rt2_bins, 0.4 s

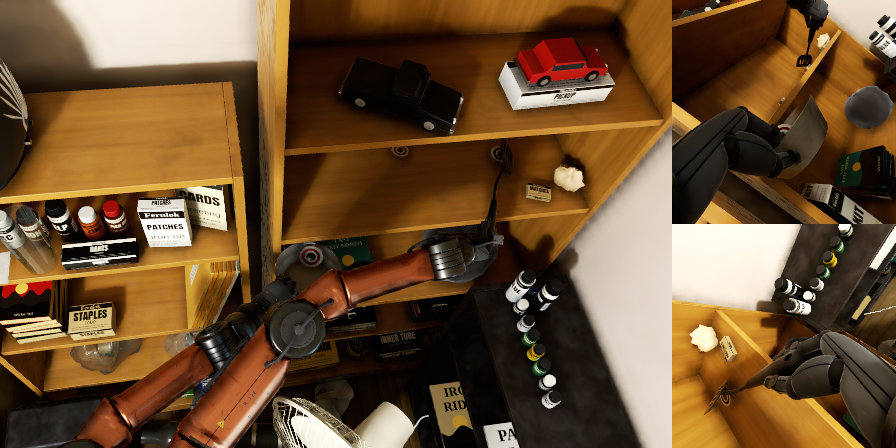R -139 -943 1188, 19 -98 -8, -51 -3 -86, 1, tips 14 32 105, 20 63 109, 4 29 81, -9 36 47. L 115 -613 1068, -2 -58 -81, 6 81 -58, 0, tips 13 -33 104, 17 -43 106, 3 -42 105, -10 -46 101. Camera -170 -172 2214, 23 -48 -85, -82 -57 10

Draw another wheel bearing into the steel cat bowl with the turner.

0 127 130 129 136 136 144 255 128 128 128 128 128 128 129 126 123 128 128 128 128 128 128 128 128 128 255 128 128 128 128 128 128 128 128 128 128 128 128
